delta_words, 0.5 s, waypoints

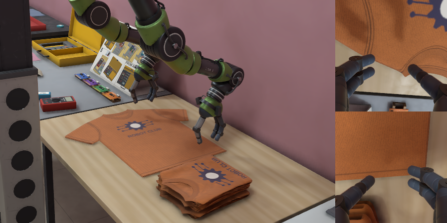R 183 704 1433, 0 100 0, 81 0 58, 52, tips 0 -35 146, 12 34 147, -12 34 147. L -62 705 1774, 0 100 0, -81 0 -58, 52, tips 0 36 145, 12 -34 147, -12 -34 147. Base. Camera 770, 2 39 92, 100 -6 0

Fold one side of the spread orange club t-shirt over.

R down 30 ccw 1 open 1t500500500i500500500m500500500 L down 30 tipaway 0 open 1t500500501i500500500m500500500 B500500500
